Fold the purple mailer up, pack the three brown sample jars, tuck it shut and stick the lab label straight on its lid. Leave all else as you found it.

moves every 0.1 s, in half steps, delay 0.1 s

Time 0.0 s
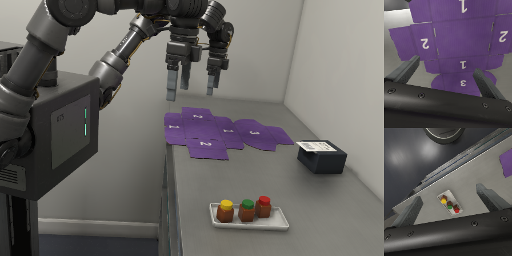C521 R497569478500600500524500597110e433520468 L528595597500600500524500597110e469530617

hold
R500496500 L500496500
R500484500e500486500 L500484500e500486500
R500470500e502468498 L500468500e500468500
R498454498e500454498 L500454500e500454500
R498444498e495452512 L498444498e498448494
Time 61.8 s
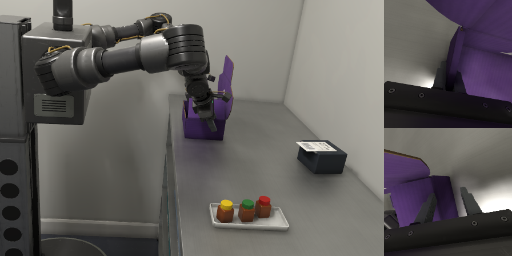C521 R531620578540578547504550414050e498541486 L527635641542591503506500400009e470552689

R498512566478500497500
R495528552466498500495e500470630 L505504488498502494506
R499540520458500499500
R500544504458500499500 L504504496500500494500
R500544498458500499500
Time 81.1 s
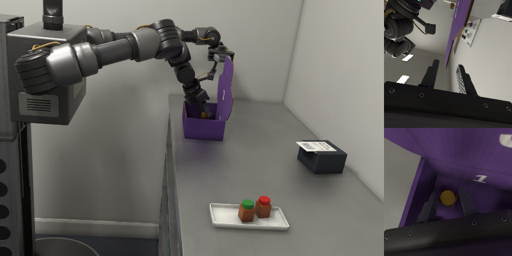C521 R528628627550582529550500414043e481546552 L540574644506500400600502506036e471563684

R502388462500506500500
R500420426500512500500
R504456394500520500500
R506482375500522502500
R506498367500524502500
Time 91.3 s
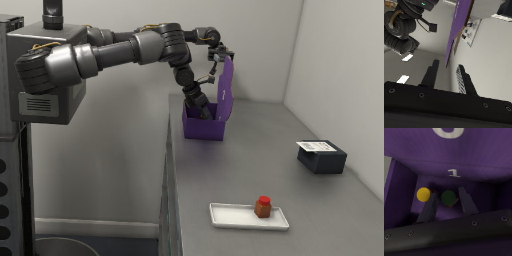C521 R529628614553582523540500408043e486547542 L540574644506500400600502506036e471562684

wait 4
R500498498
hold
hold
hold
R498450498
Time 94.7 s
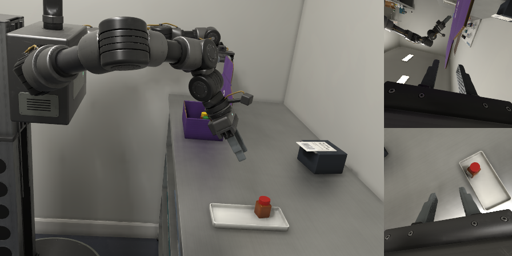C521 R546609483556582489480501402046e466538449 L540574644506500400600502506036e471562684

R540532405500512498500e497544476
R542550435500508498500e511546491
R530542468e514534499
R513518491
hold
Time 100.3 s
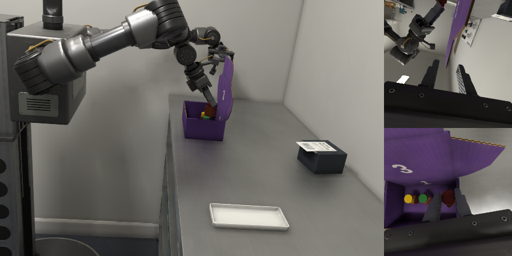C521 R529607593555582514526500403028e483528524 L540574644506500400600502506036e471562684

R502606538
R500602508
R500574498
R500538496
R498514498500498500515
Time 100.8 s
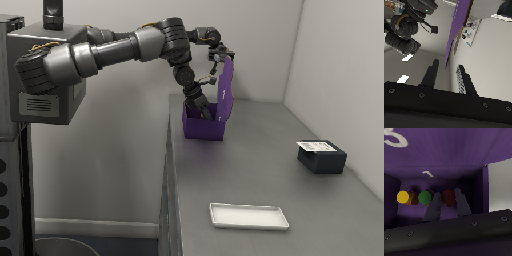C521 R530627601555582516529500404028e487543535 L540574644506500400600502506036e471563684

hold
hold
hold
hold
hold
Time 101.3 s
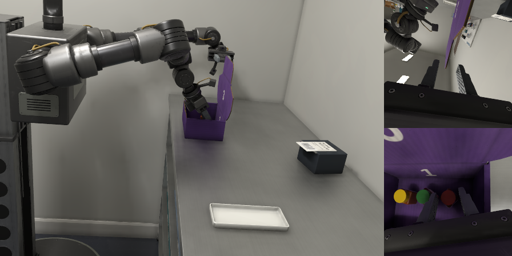C521 R529628601555582517530500404043e487544535 L540574644506500400600502506036e471563684

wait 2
R494466498500500500493
R488434495500502500482
R479416483500506500500
R470430470500510500469 L498498496500500500492
R461456452500520500500 L501500480
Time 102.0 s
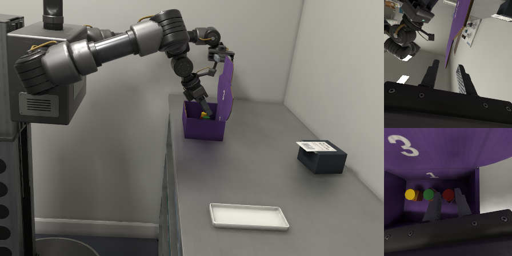C521 R526615598555582515526500404013e485535532 L540574644506500400600502506034e471563684

R456482439500526500487e479454491 L504500460500500500486
R456508433500530500500e474452504 L503500448
R460524438500526500500e479464509 L501500450500500500480
R474536462500518500500 L500500470
R489540485 L499500488500502496500e500506502
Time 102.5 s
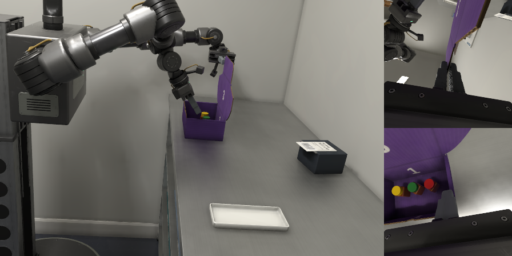C521 R516615585557582505507501400000e481527531 L541574634506500400600502506003e473563680

R500528498 L494502498501502480500e488514527
R500514500 L486504501502500460500e479530545
L476506499504500436500e466552566
L474510500505500418500e451572577
L472516502506498405500e448578575
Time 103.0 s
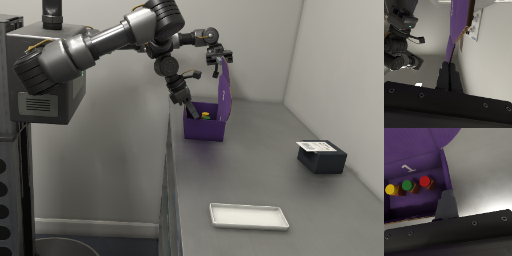C521 R516618584559581504505501400000e481528532 L537574633505500400596471505002e470568687

L474522502508498397500e448564561
L476528501508498395500e457550549
L482534501508498395500
L488536503508498397500
L492538502508498397500
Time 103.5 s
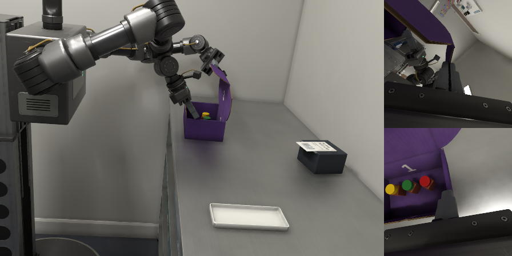C521 R516618584559581504505501400000e481528532 L530580633505500400541409502002e459583701

L498538502508498397500
L504538502508498395500
L512536503508498399500
L516532503506500403500
L520526503505500414500
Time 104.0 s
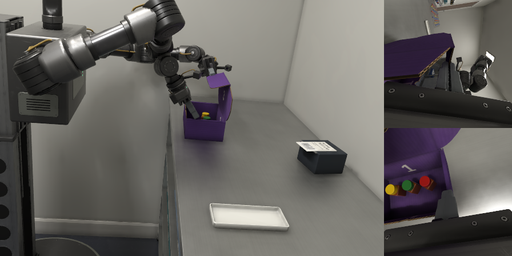C521 R516618584559581504505501400000e481528532 L530589633505500400459409498002e455586705

L520522503505500424500
L520514503504498438500
L514510503503498452500
L508504504
L504500504500500494500
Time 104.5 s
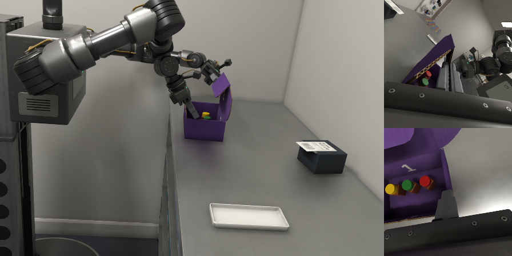C521 R516618584558581504505501400000e481528532 L534594633506500400418443495002e457585703

hold
L502498502500500502500
hold
hold
hold
L496494502499500516518
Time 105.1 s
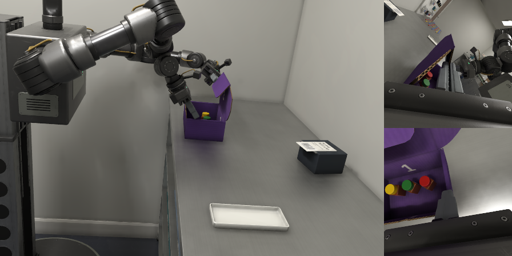C521 R516618584558581504505501400000e481528532 L534594633506500400418443495002e457585703

L492490502498500534532
L488486503495500548500
L486484503495500554532
L488490507497500550500
L493490514498502538500
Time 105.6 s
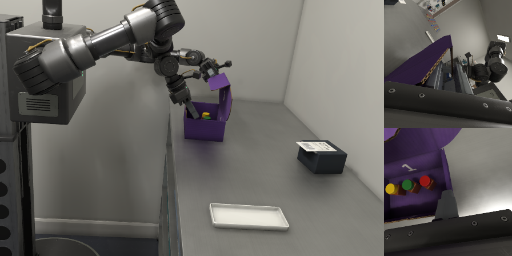C521 R516618584558581504505501400000e481528532 L532591634506500400437423496033e455585705

L496496532499502522500
R502506498498496504510 L497498546502502508500
R507482490498484506509 L497502550517508489500
R513454477498472508500 L499504548534518474500
R520434463499460510521 L499500544548524465500
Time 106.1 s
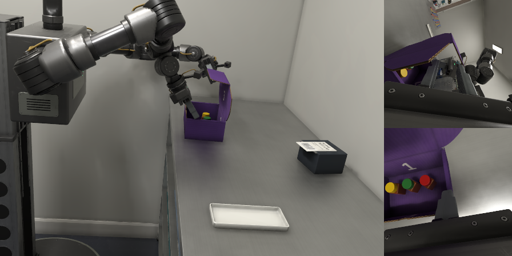C521 R516618584557582505509500400000e482528530 L530591642504504400449414495037e454580706

R523442449497444514500 L497498546556528461500
R529454442497430518523 L495500552560528458500
R537460442493420518500e495508358 L499504556563530454500
R543464443491416515508e490508394 L503510552563530454500
R543468455488422507500e490502440 L509510542559528456500
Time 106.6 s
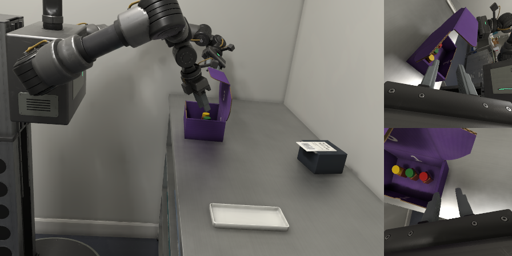C521 R522605572538589526554501416031e482524498 L530591654492548412421443476037e460550696

R540476468488432501500e497500478 L512510531552524463500e505424448
R541482477488438497500e498494508 L515512521548522465500e510438441
R553486483484432493500 L523518519552524461500e508444441
R563488488479424487500 L529522512559528454500e501446452
R562490502479424489500 L530522496558528460500e503456454
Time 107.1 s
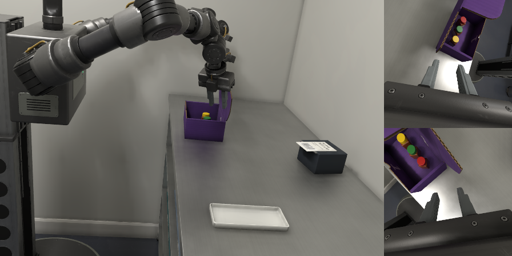C521 R533599564518592533592495462037e480524493 L534594662499582443404485478037e461532684

R553490517482434495500 L525518484550524473500e509470451
R531494518488460499500 L515512485533514486500e510486463
R515498509
R502500500500498500500
hold
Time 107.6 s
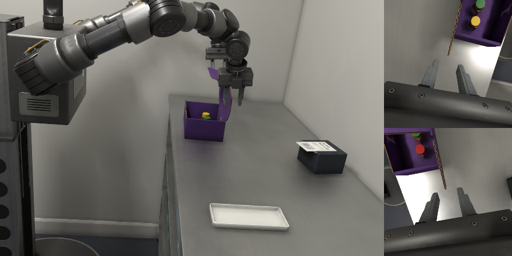C521 R544597566508596528599490506037e482523510 L539597661512596474401511494037e462526675

hold
hold
hold
R500502502 L500502502
hold
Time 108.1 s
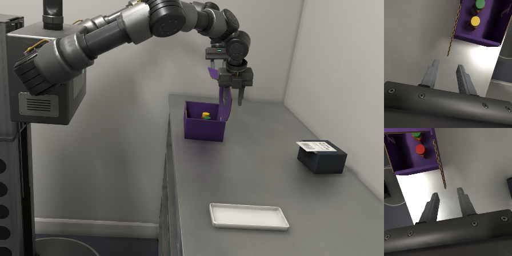C521 R544597566508596528599490506037e482523510 L539597660512596474401510494037e462526675

L498500500
R500500500
hold
hold
R499500510498502506492 L505500486500502506493
R497500522499504514483 L508500469499504514484e539522442
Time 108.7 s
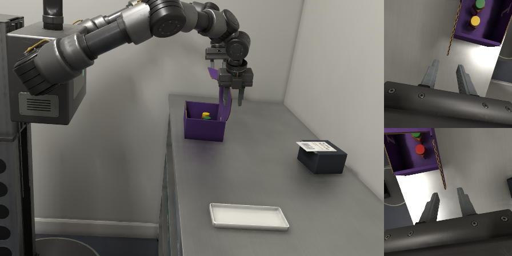C521 R544597566508596528599490506037e482524510 L539597661512596473401510494037e462526675

R498502530499504518500 L514502461499504518500e555538415
R500502528499504518500 L512502467499504514500e561558408
R499502518 L507502478e542546433
R497498510 Le520524469
L496498500
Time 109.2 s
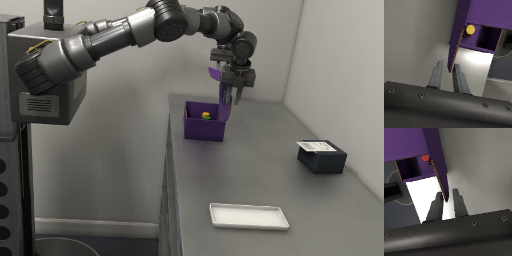C521 R544598572497596527600502503020e483528522 L541598653501596473400500497021e473535659

hold
hold
hold
hold
hold
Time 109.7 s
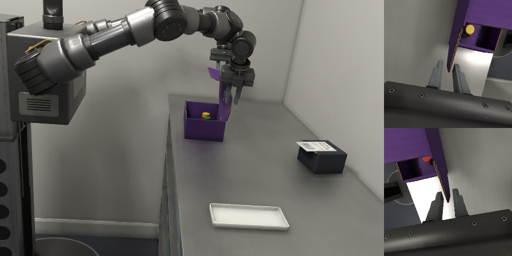C521 R543598572498596527600502503020e483527522 L541598654501596473400500497021e473535658

hold
hold
hold
R500500498 L500498500
hold
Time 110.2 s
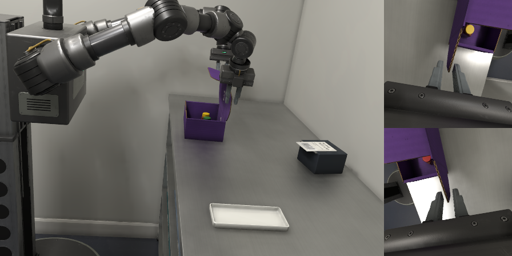C521 R543597572498596527600501503020e483527522 L541597654501596473400500497021e473535658

hold
hold
hold
R500500500500500500480 L500500498500500502480
R500500500500502500500 L498500496498496502500
R492500498500516500500 L492500494500484504500e489488521
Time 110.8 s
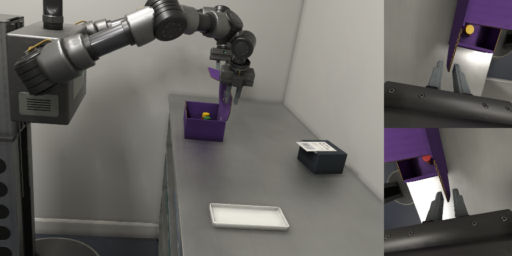C521 R543597572498596527600501503020e483527522 L541597654501596473400500497021e473535657

R484498499500530500500 L484502495500470504500e477478545
R478496501500536500500 L480500495500464502500e472478560
R478496505500536500500 L480500493500462502500e470488566
R482498507500536500500 L482500495500464500500
R484500507502536500500 L484500493500464500500
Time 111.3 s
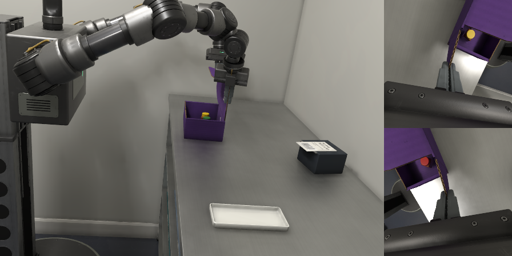C521 R540597572504596526598501481002e483525516 L537597652505596474403498474002e468532668

R482500507502538500500 L481500491500462500500
R481500509502540500500 L481500489500460502500e475496544
R481498511500542500500 L481500487498460502500
R481498513500542500500 L483498487498460500500
R483500515500540500500 L483498485500458500500e481496525
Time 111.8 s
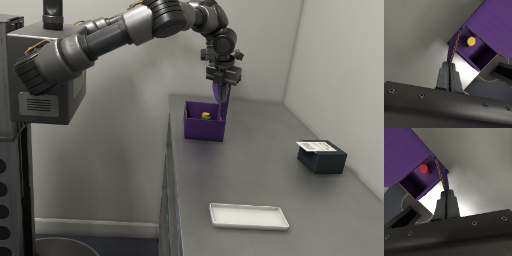C521 R535597573512596523587501450002e482524511 L533597650513597477417498445002e462530680

R483500515502540500500 L485498485500458500500e483488517
R483500515500540500500 L485500483500460500500e487490511
R483498515500540500500 L485500481500460500500
R485500519500540500500 L487500481500460500500
R489500519500540500500 L489498483500460500500e500490494
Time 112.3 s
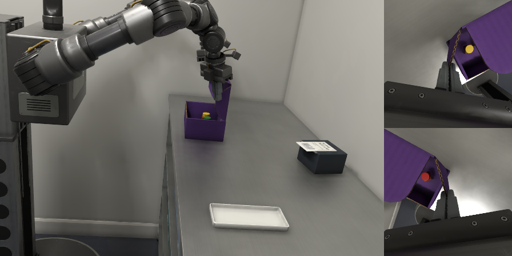C521 R531597577520596517564500424002e482524514 L529597647520597484441499420002e459529684

R489500519500540502500 L491500481500460502500e499482486
R489500519500540502500 L491500479500460500500e501484484
R489500519500540500500e490494539 L493500478500460500500e505490484
R491500519500536500500e486488539 L495500480500464500500e505488478
R493500518500536500500e485490543 L495500482500464500500e504482474
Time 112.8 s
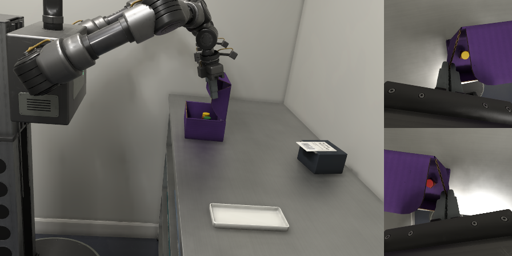C521 R529597581524597509535500406002e481524522 L527597642524597492471499404002e459526682

R495500520500536500500e485492543 L495500482502464500500e504484472
R497500520500538500500e483494549 L499500480502462500500e510490469
R497500518500536498500e485496547 L499500480502464498500e508488469
R495504512500524492500 L495504488502476492500e499492490
R490508505501510484500 L490508495501490484500e489498519
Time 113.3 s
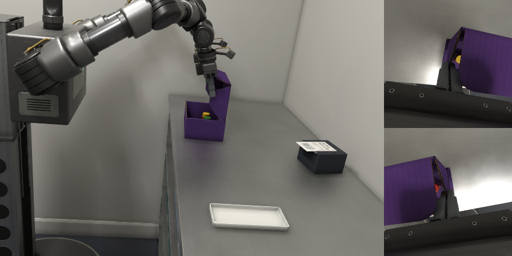C521 R528597586526596501504500400002e477522533 L526597637526597501502500400002e460523675

R484514499500502474500 L484516499500498474500e482506539
R480518499500502466500 L480520499502498466500
R482518501502500468500 L482520499500500468500
R486516501502500472500 L486518499500500472500
R492516500501500476500 L490518499501500476500
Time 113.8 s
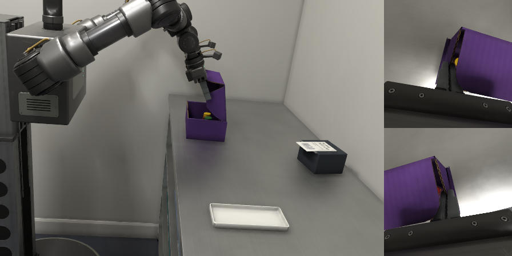C521 R524601587547589501500501400002e477521530 L523601637546589502507499400002e457524683

R492518498501500478500 L492520498501500478500
R492516498501498478500 L492518500503502480500
R492516498499498478500 L492518500503504478500
R492518498499496478500 L492520502503504478500
R492520496499496476500 L492522502503504478500
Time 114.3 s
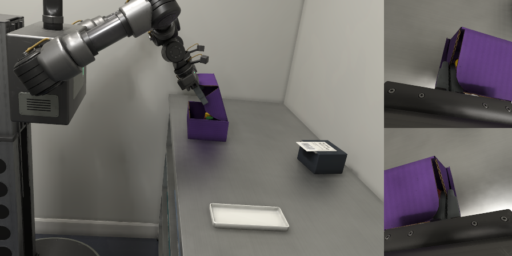C521 R522605586565576501501501400002e476522535 L520605637565576503505499400002e456528687

R494526496498498470500 L494528502504502472500
R494530498500500466500e476514574 L494532500504500466500
R492530500500500466500e465512588 L492532500502500468500
R492524500500500472500e467514580 L492526500500500474500
R494514500501500482500 L496514500501500484500
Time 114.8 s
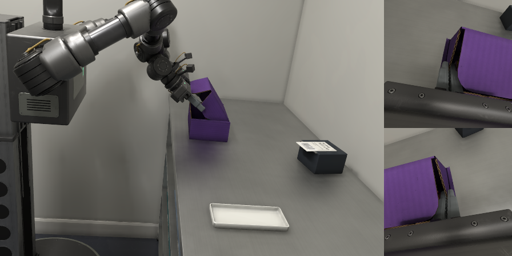C521 R521611586580559502503500400002e473524546 L519611637581559503503500400002e461534686

hold
hold
L500500498
hold
hold
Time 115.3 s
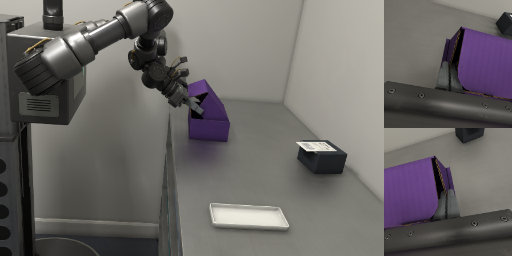C521 R520613586585553503503500400002e471526553 L518613637585553503503500400002e463537684

R502498500 L502500500 B499500500
R508500500 L508500502 B496500500
R516498501 L516500501 B493500500
R522498503 L522500503 B490500500
R524498503 L524498503 B488500500
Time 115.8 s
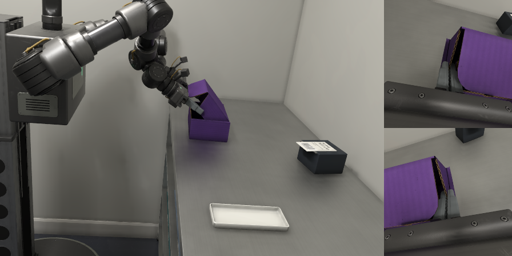C521 R520613586584554503503500400002e470526552 L519613637585553503503500400002e461538685

R524500503 L526500502e497508512 B487500500
R520498503 L522500503 B489500500
R516498501 L516500503 B492500500
R510500501
hold
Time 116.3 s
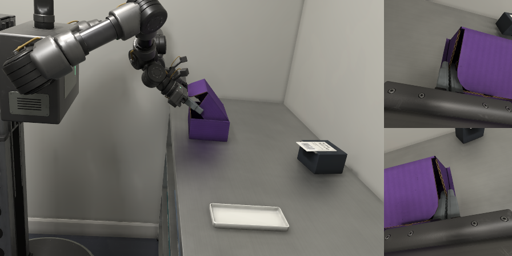C521 R520613586585553502503500400002e467528549 L518613637585553503503500400002e455540688

hold
hold
hold
R498498500500500500500 L498498500500500500514
hold
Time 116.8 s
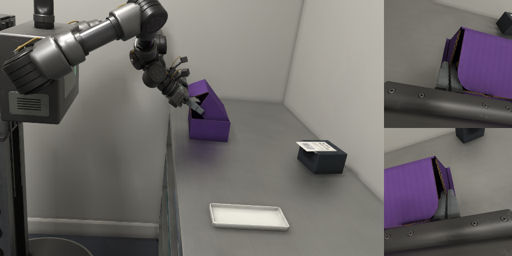C521 R520613586585553503503500400002e467528548 L519613637585553503503500400002e455540688

hold
hold
hold
L480486505498498502500
L459470513496494504512
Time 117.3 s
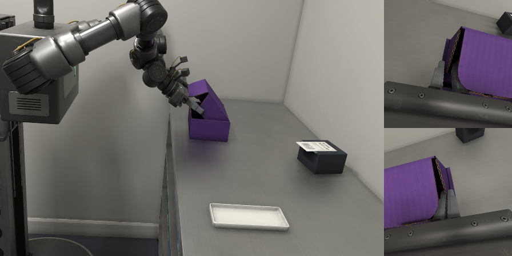C521 R520613586584554503503500400002e467528548 L518613637584553503504500400016e455540688

L458460537489480513500
L476460564479464525520
L494460566472452534500
L503460548470450536509
L507458522470450536500e484450475
